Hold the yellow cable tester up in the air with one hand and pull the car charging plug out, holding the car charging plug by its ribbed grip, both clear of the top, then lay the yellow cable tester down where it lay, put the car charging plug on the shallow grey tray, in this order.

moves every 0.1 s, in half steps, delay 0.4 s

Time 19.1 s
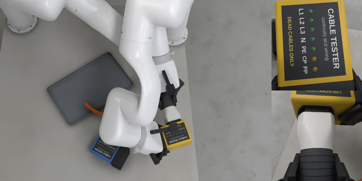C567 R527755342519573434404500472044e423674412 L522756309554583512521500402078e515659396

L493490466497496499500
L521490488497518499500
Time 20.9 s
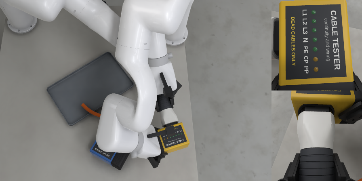C567 R525756340518573434404499473044e422674412 L520757307554583514525500403076e513662393

hold
L508488480
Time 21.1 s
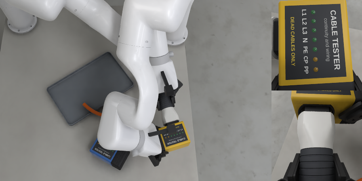C567 R526755341518573434404500473044e422674412 L521757308554583514524501403076e513661394

L498488472496504501500
R506506533 L493488468494500499500
R511506536 L515488483494512499500
L537488497494524499500
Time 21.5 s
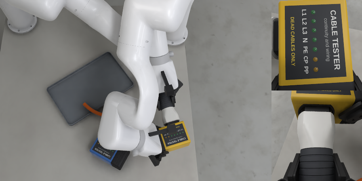C567 R526756342518573434404500473044e422674412 L521757308554583514524501403076e513661394

L520488486497510499500
L491490465497494499490
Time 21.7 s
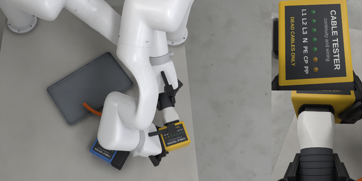C567 R526756341518573434404500473044e422674412 L521757308554583514525501403076e513661393

L503490476497508499490
R511504541 L531488496494526499490
